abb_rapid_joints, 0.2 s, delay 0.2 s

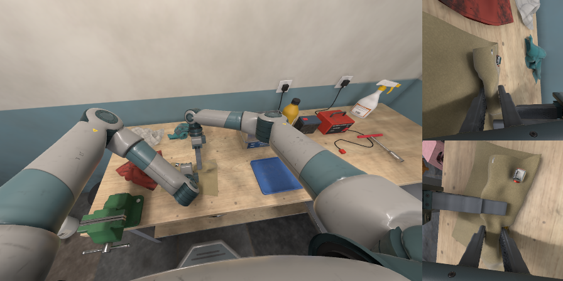R joints 70 10 -89 70 98 -96 -30, 535 -5 939, -50 0 -87, 87 1 -50, 31. L joints 81 9 -134 124 -163 96 48, 531 49 929, 76 1 -65, 65 1 76, 24. Torso joints 856. Base. Head -8 48. Camera 135 -11 1579, 66 -9 -75, -14 -99 0
T_ROB_R: MoveAbsJ [70.3,9.7,-89.0,69.8,98.3,-95.9,-30.1], vmax, fine, tool0;
T_ROB_R: g_MoveTo 30.9;
T_ROB_L: MoveAbsJ [81.1,8.8,-134.2,124.3,-163.2,96.0,48.3], vmax, fine, tool0;
T_ROB_L: g_MoveTo 24.5;
Set_torso [855.8];
Set_base [0.0,0.0,0.0];
Set_head [-8.0,48.1];

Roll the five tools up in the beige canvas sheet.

T_ROB_R: MoveAbsJ [70.3,9.8,-89.0,69.7,98.2,-95.8,-30.1], vmax, fine, tool0;
T_ROB_R: g_MoveTo 29.0;
T_ROB_L: MoveAbsJ [81.0,8.7,-134.3,124.2,-163.0,96.4,48.2], vmax, fine, tool0;
T_ROB_L: g_MoveTo 39.4;
